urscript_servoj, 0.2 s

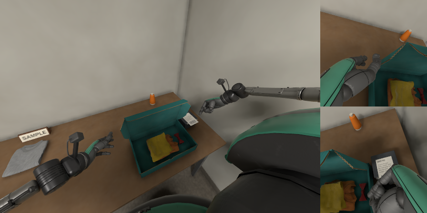R joints 33 96 -62 90 138 -46 10, 375 -451 237, -12 75 -65, 83 -28 -48, 0, tips 21 44 81, 17 48 125, 6 44 75, -10 40 66, -23 39 60. L joints 42 61 -74 129 29 -39 117, 375 32 232, -3 -80 -60, -93 -19 31, 28, tips 59 -89 85, 21 -134 107, 3 -132 119, -16 -104 121, -35 -76 105. Torso joints 421. Base. Head -26 41. Camera 78 -37 688, 67 -33 -66, -43 -90 0
servoj([0.5830, 1.6839, -1.0865, 1.5694, 2.4086, -0.7974, 0.1777]) # right
rq_move(255) # right
set_thumb([0.021, 0.044, 0.081]) # right
set_index([0.017, 0.048, 0.125]) # right
set_middle([0.006, 0.044, 0.075]) # right
set_ring([-0.010, 0.040, 0.066]) # right
set_little([-0.023, 0.039, 0.060]) # right
servoj([0.7318, 1.0686, -1.2956, 2.2471, 0.5100, -0.6887, 2.0405]) # left
rq_move(180) # left
set_thumb([0.059, -0.089, 0.085]) # left
set_index([0.021, -0.134, 0.107]) # left
set_middle([0.003, -0.132, 0.119]) # left
set_ring([-0.016, -0.104, 0.121]) # left
set_little([-0.035, -0.076, 0.105]) # left
set_torso([0.421])
set_base([0.000, 0.000, 0.0000])
set_head([-0.4494, 0.7193])

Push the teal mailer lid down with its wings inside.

set_thumb([0.022, 0.045, 0.081]) # right
set_middle([0.006, 0.043, 0.075]) # right
rq_move(190) # left
set_thumb([0.055, -0.104, 0.073]) # left
set_index([0.026, -0.141, 0.100]) # left
set_middle([0.004, -0.143, 0.111]) # left
set_ring([-0.016, -0.135, 0.107]) # left
set_little([-0.043, -0.117, 0.090]) # left
set_base([0.000, 0.000, -0.0001])
